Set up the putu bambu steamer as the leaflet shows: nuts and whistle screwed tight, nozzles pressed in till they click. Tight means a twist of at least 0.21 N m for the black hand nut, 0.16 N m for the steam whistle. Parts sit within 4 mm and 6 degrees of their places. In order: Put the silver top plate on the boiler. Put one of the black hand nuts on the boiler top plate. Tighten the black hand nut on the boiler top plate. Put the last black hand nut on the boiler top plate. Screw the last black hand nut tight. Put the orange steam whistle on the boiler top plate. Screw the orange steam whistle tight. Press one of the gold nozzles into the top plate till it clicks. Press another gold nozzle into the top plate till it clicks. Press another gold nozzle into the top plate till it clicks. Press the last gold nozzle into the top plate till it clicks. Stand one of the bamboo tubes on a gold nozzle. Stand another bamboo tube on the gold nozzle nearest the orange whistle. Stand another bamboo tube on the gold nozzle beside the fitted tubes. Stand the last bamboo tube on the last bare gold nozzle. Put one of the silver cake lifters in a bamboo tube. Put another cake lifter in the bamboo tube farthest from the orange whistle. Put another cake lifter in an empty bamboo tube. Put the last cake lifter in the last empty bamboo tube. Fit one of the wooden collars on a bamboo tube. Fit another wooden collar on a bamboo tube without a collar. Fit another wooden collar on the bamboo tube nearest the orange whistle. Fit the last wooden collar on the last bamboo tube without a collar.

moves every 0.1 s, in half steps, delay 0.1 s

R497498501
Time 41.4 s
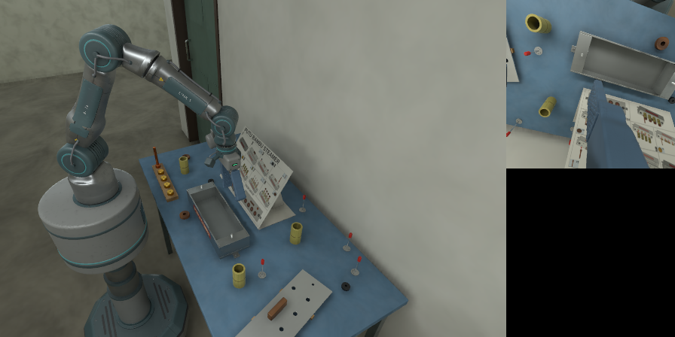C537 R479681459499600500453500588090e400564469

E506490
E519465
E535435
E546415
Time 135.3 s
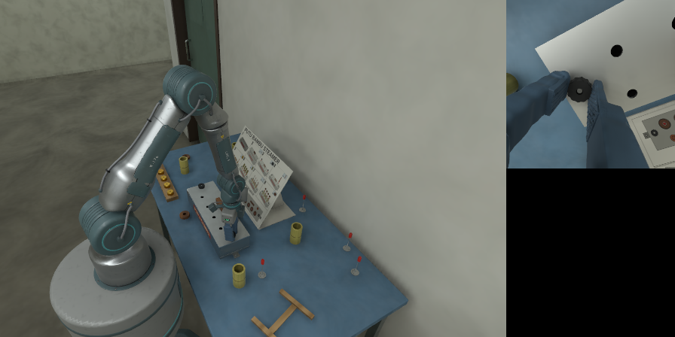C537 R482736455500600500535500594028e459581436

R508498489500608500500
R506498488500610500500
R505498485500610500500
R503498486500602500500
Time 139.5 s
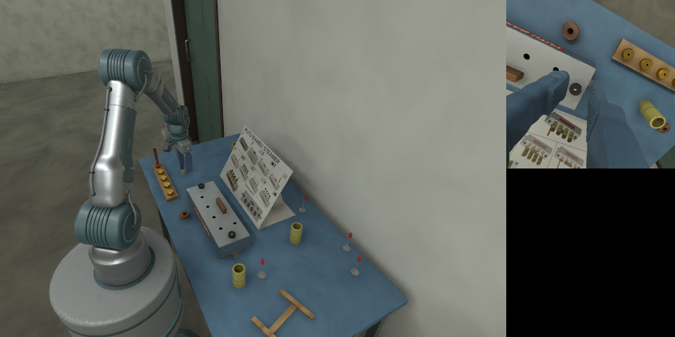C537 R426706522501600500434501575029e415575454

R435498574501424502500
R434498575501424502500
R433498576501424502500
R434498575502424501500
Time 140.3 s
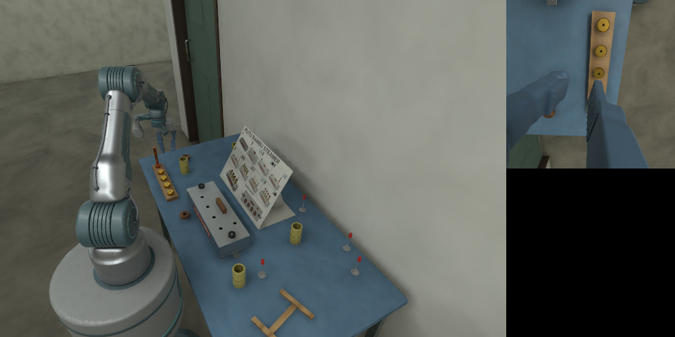C537 R398706556500600500405500470029e402593473

R434500575502424501500
R435502572502426501500
R443510564501434501500
R455526552502446499500
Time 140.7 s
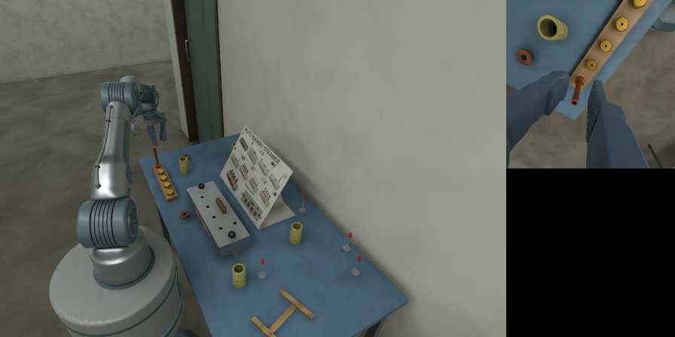C537 R384706572500600499435500424029e395610483

R470532534502464499500
R483528516503480501500
R495514504
R499504498
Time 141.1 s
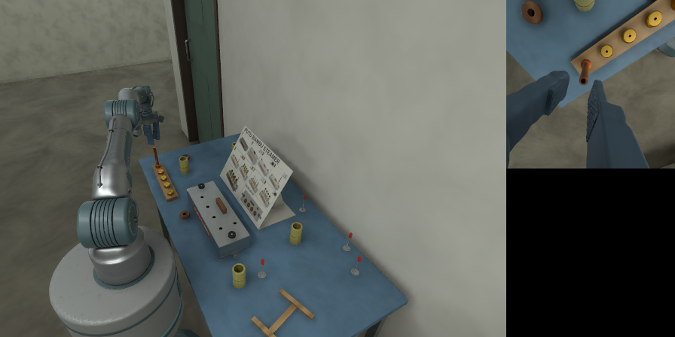C537 R377713581500600499461500408029e391626489

R498500496500500500500
R498498496
hold
hold
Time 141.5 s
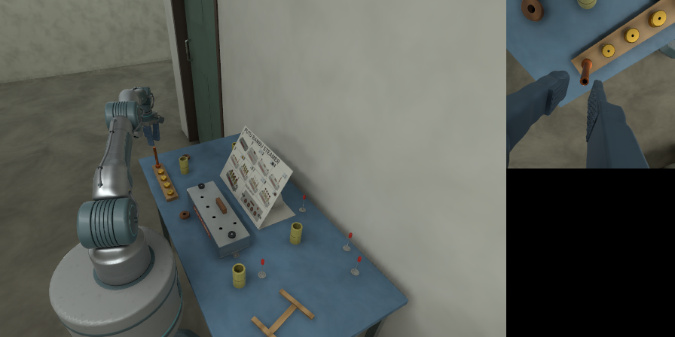C537 R377714581500600500461500408029e391627489

hold
hold
R500496494
R501494493
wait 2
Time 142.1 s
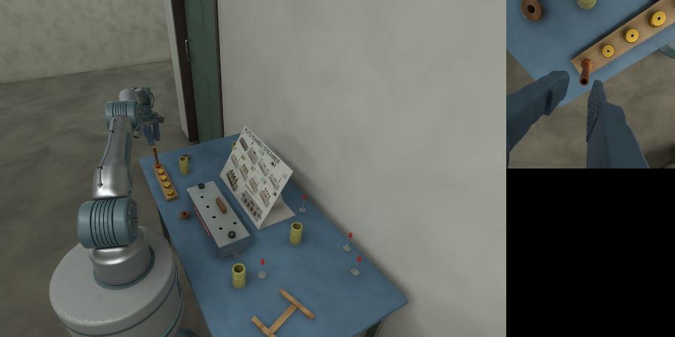C537 R377713581500600500461500408029e391627489

R498498496
R498500496
R498504496
R498514494
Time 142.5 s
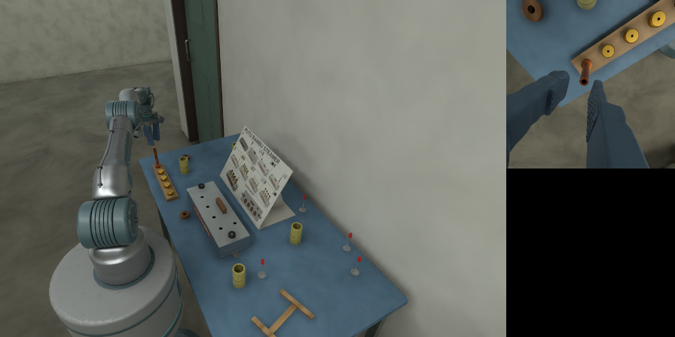C537 R377714581500600500461500408029e391627489

R498530494
R498546496
R498556496
R498560496
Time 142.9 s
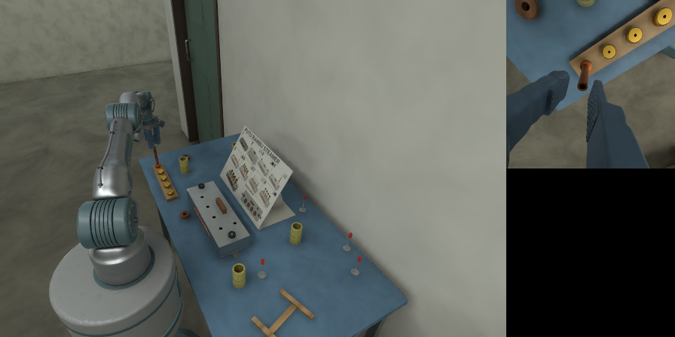C537 R377720581500600500461500408029e391630490

R500556496
R500550496
R500536496
R499522498
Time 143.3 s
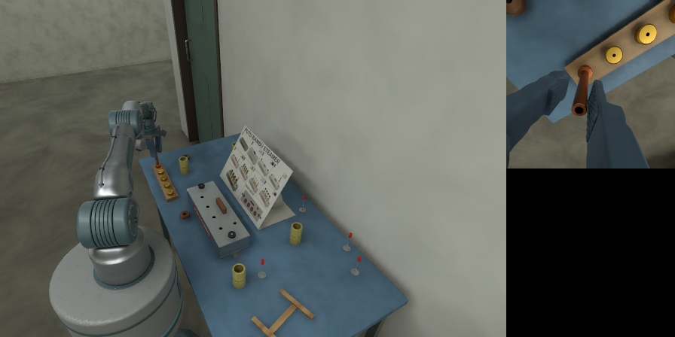C537 R377733581500600499461499408029e391637491

R500510500
R503504501
hold
R501498497
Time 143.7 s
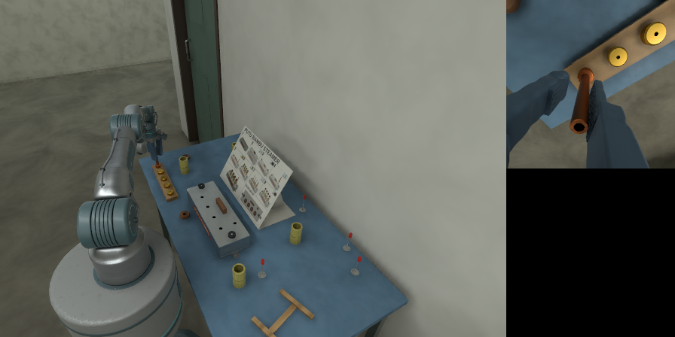C537 R377737581500600500461500408029e391641492

hold
R498496496500500500472
hold
hold
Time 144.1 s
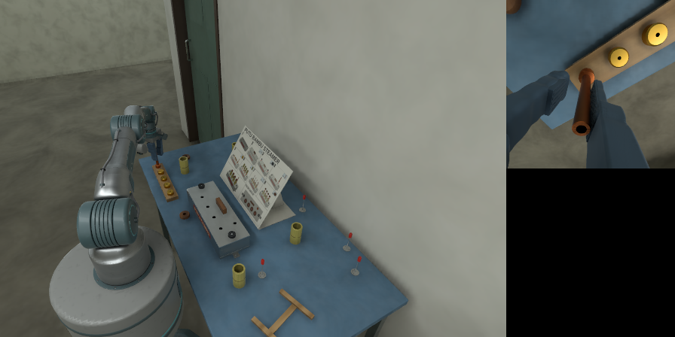C537 R377737582500600500461500408028e391642492

hold
hold
hold
R500492494
R500482496
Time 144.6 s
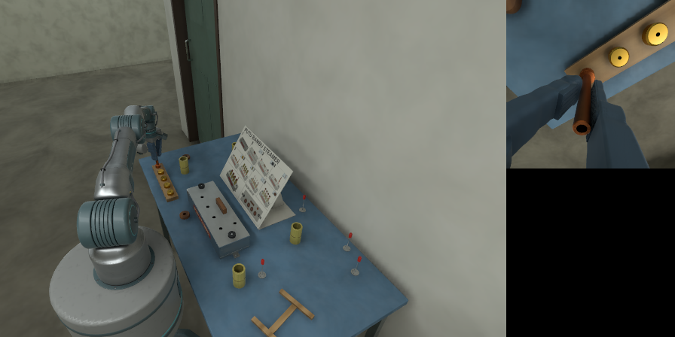C537 R377737582500600500461500408013e391642492

R500462496
R500436496
R500426496
R500438496
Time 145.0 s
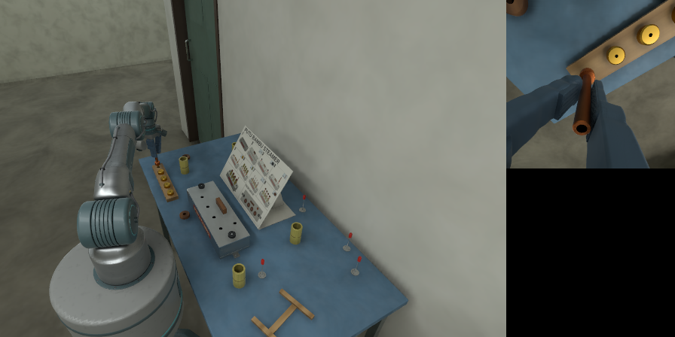C537 R377730582500600500461500408013e391636491

R500462496
R498482496
hold
hold
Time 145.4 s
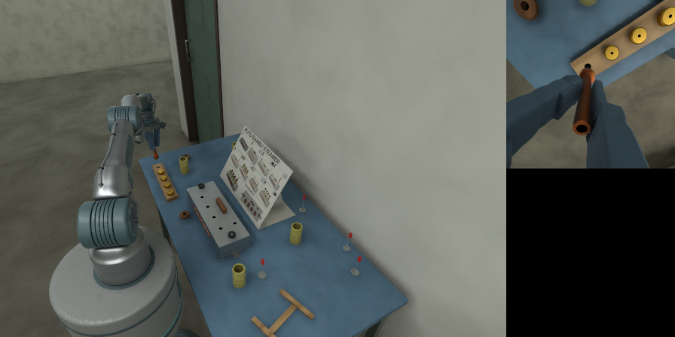C537 R377721582500600500461500408013e391632490

hold
R501480493
R508462488502498499500
R520438474502496499500
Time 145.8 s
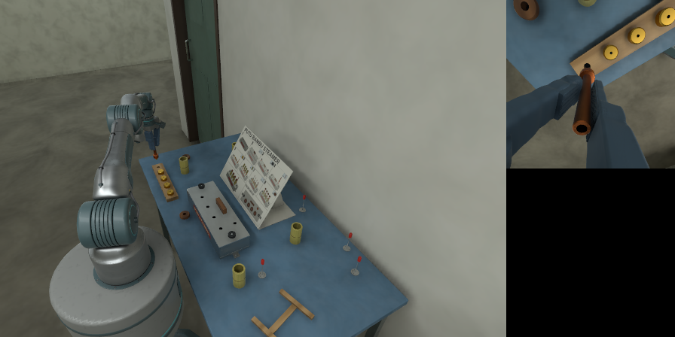C537 R377719581500600500461500408013e391631490

R534424458500492500500
R552430440500488500500
R563450429498484501500
R570472420498484501500
